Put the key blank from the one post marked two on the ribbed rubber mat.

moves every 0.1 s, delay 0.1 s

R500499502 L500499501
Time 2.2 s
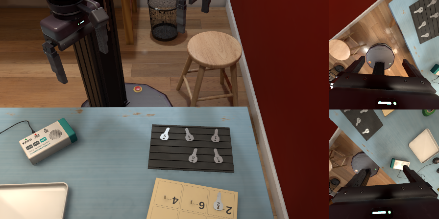C549 R452612376500600500441500419110e400489382 L515623435500600500441500419110e498599519

R500501502 L500501501
R499506501e501508499 L500506502e500506499
R499512501e500514500 L499513502e500514499
R500518501e500520500 L499519501e500519499
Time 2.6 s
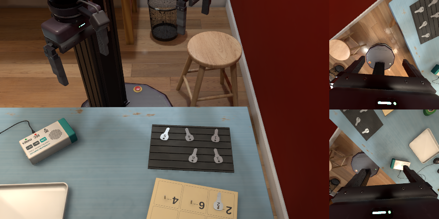C549 R452614376500600500441500419110e400490382 L515625436500600501441500419110e498600519

R500522501e501524498 L500523501e500520499
R500524501e502525497 L500524501e499520500
R500521501e501522498 L500521502e500520500
R499519502e501520500 L500519502e500520499
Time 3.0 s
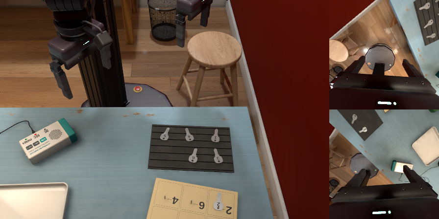C549 R452625376500600500441500419110e400500381 L515636435500600501441500419110e498609520

R499518502e500520500 L500519502e500520498
R500519502e500521499 L499519501e500520498
R500519502e501521499 L499519501e501520498
R500520501e501521499 L500520501e500520499
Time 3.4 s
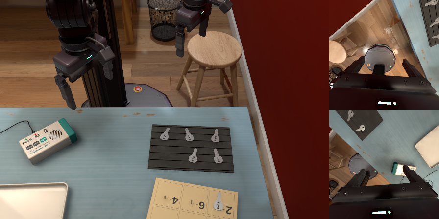C549 R452634376500600500441500419110e400509381 L515645436500600501441500419110e498618520

R500519501e501521499 L500520501e500520499
R500519501e500521500 L500519501e500520499
R499519502e500521500 L500519502e500520498
R499518502e500520500 L500519502e500520499
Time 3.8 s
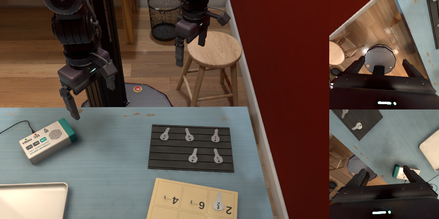C549 R452643376500600500441500419110e400518381 L515654435500600501441500419110e498627520

R500516501e500519501 L500517501e501519498
R500512501e500515503 L500512501e502519496
R499506501e500509502 L500506501e501512497
hold
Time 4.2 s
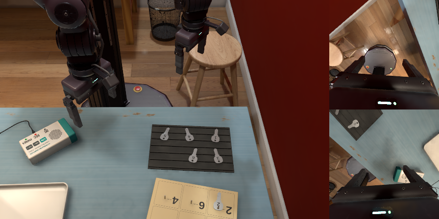C549 R452649376500600500441500419110e400526382 L515661436500600501441500419110e498635519

hold
hold
hold
hold
Re494508498
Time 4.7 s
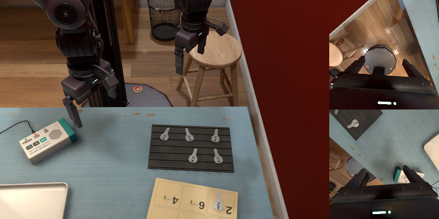C549 R452649376500600500441500419110e400526382 L515661436500600501441500419110e498636519

Re484520496
Re479527496
Re480531496
Re482532497
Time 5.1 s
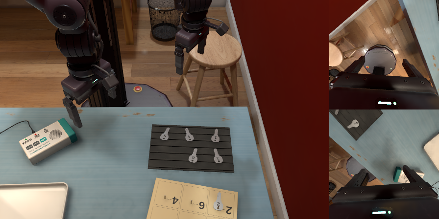C549 R452650376500600501441501419110e394533381 L515661436500600501441500419110e498636519

Re485531498
Re487529499
Re489526500
Re492523500
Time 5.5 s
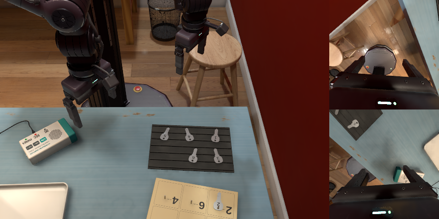C549 R452649376500600501441501419110e387546380 L515661436500600501441500419110e498636519

Re494520500
Re496517500
hold
Re498511500
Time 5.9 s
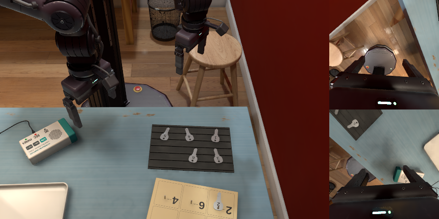C549 R452650376500600500441501419110e384554381 L515661436500600501441500419110e498636519

hold
Re498509500
hold
Re499508499
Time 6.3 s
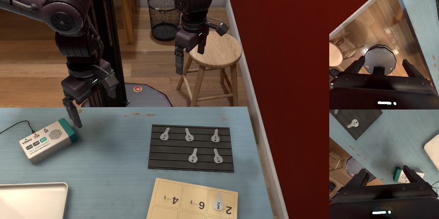C549 R452650376500600501441501419110e383557381 L515661436500600501441500419110e498637519

hold
hold
Re499506499
hold
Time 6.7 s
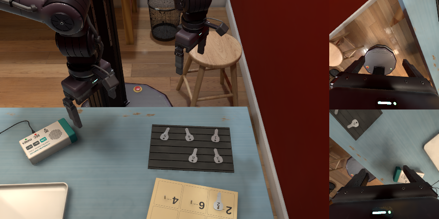C549 R452650376500600500441500419110e382559381 L515661436500600501441500419110e498636519

hold
Re500506500 Le500498498
R502500500499501500460
R508500496499503499460
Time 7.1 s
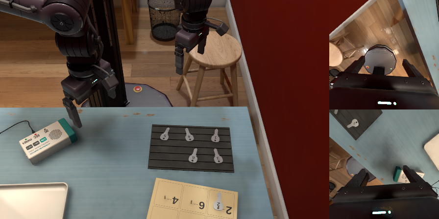C549 R452649376500600500441500419110e382561381 L515661435500600501441500419110e498637519

R515500491499506499460
R525500483497511498460
R534500476496514497460e525513484
R538501473496516496464e529511484
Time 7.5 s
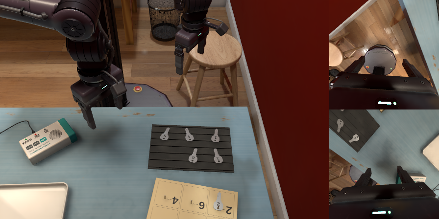C549 R461650370502600497431500427068e387565378 L515661436500600501441500419110e498637519

R540501472496517496500
R539501472495517497500
R539501472495517497500
R539502472495517497500e537508490
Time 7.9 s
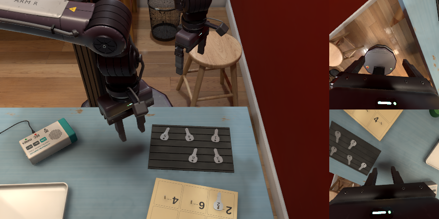C549 R478651357506599490415499447040e401570372 L515661435500600501441500419110e498636519

R539503472494517497500e541503491
R539502472494517498500e541506494
R539502471494517498500e544509497
R538504472494517498500e547507500
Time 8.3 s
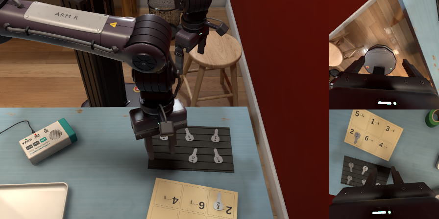C549 R496652344505598481404500472040e418573368 L515660435500600500441500419110e498636519

R538504472494517499500e550505503
R537505472494517499500e554505507
R537505472494516499500
R532506476495514500500
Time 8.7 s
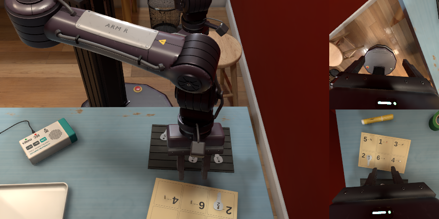C549 R513655331501596473400500498040e440575370 L515661436500600501441500419110e498636519

R528507480495513500500
R522507484495511500500
R515508489497508500500
R508506494498505500500
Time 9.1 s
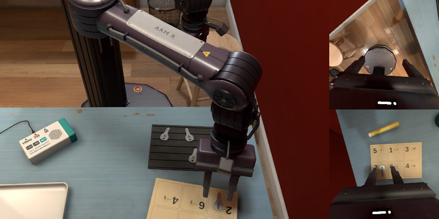C549 R525659323494594467401500516040e463576378 L515661436500600501441500419110e498636519

hold
hold
R497499501
hold
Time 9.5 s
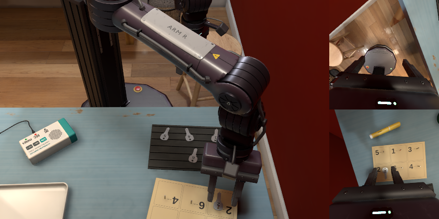C549 R526660321493594467402500519040e470577383 L515661436500600501441500419110e498636519

hold
hold
R499505503500499500497
R498511503
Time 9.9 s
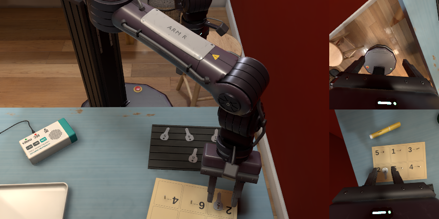C549 R527660321494594466402500519040e470577383 L515661436500600501441500419110e498636519

R497516504
R499517503499499500500
R499514503499499500497
R498510503500500500496
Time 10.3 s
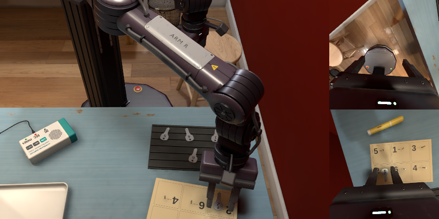C549 R526668321494594466402500518036e472580386 L515661435500600501441500419110e498636519

R498507502e509506509
R498505503e504505504
R497502503e502503502 L499499501
Re502501502
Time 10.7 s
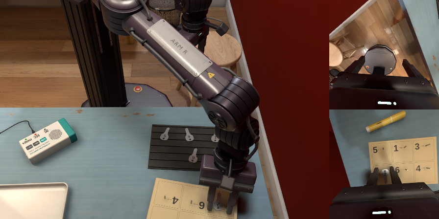C549 R527671321494594466402500518033e475583389 L515661436500600501441500419110e498636519

Re502501502
R497500503500500500497e502501502
Re502501502
hold
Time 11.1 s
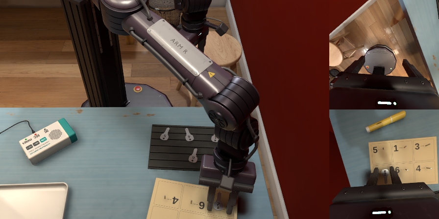C549 R527671321494594466402500518033e475583389 L515661436500600501441500419110e498636519

hold
R497500503500500500497
hold
R497500503500500500497
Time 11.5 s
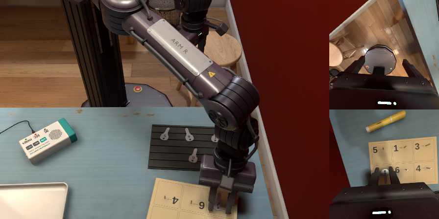C549 R527671321494594466402500518027e475583389 L515661436500600501441500419110e498636519

hold
R497500503499500500497
hold
R498500503500500500497
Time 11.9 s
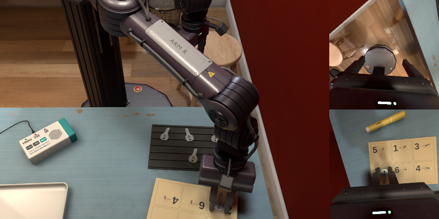C549 R526671321494594466402500518022e474583388 L515661436500600501441500419110e498636519

hold
hold
hold
R498495503
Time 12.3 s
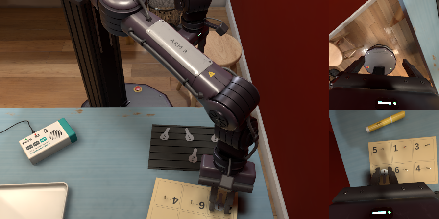C549 R526671321494594466402500518022e474583388 L515661436500600501441500419110e498636519

R498490503
R498486502
R498485503500499500500
R496484506500498500500
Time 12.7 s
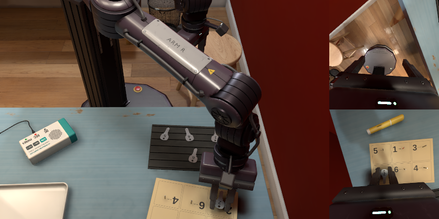C549 R526668321494594466402500518022e471582385 L515661435500600501441500419110e498636519

R493485510500497500500
R487488515500495500500
R482491521500493500500
R479493525500492500500
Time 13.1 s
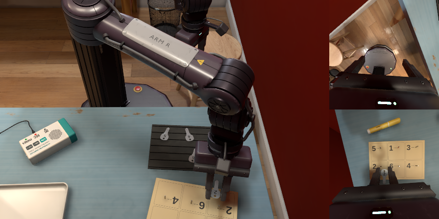C549 R523662326496594466401500511022e460580378 L515661436500600501441500419110e498636519

R475495532500490501497
R471497538500488501500
R469500540501487500500
R469504539501487500500
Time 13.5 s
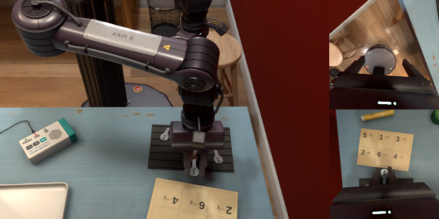C549 R511660340502594465400500495022e440582371 L515661436500600501441500419110e498636519

R471509536501488500500
R475513532501489501500e473500500
R484515522501492501500e484499500
R492514512500495500500
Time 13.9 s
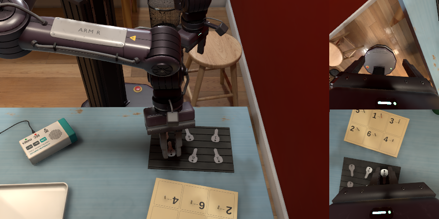C549 R499665354508594466403500477021e423582370 L515661436500600501441500419110e498636519

R496508506500497500500
R498502503
hold
hold
hold
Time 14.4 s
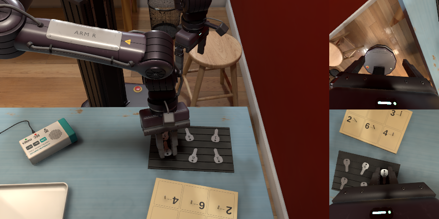C549 R498668355509594467403500474021e421582370 L515661436500600501441500419110e498636519

hold
R500498501
R500498502
R500498502
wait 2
R500500501
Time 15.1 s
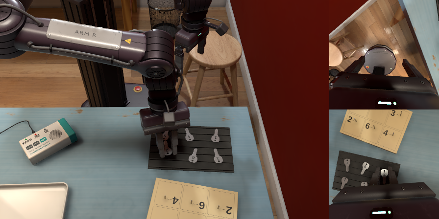C549 R498668356509594467403500474021e421582370 L515661436500600501441500419110e498636519

R500505501
R499511501
R499511501
R500508502
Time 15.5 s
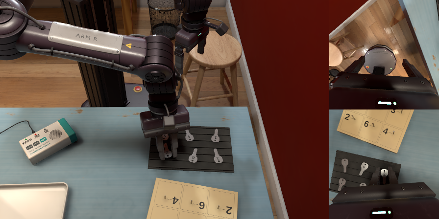C549 R498671355509594467403500474021e421583370 L515661436500600501441500419110e498636519

R500504502
hold
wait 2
R500498501500500500510
R500498501500500500515
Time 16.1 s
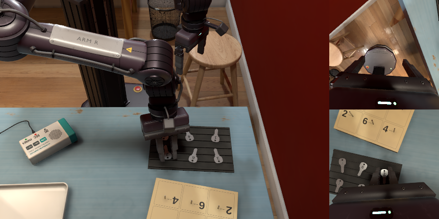C549 R498673356509594467403500474021e421584370 L515661436500600501441500419110e498636519

hold
hold
hold
R500498501
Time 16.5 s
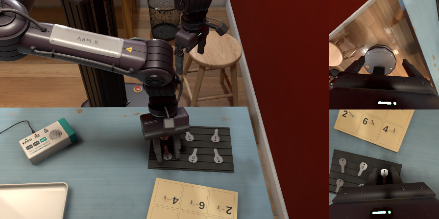C549 R498673356509594467403500474036e421584370 L515661436500600501441500419110e498636519

R500492501
R500485502
R499476502
R499469501
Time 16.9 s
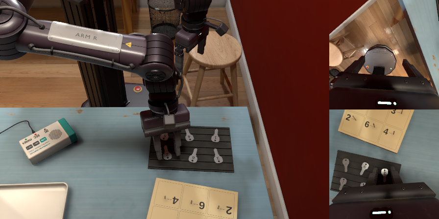C549 R498668356509594467403500474036e421583370 L515661435500600501441500419110e498636519

R500466501
R500468501e503485497
R500474501e502483496
R500482501e503486497
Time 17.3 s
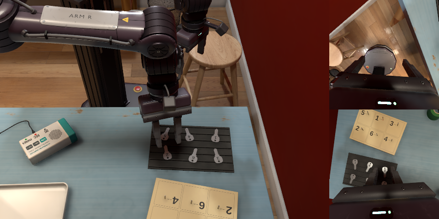C549 R498654356509594467403500474036e420578369 L515660436500600501441500419110e498636519

R499491502
hold
hold
hold
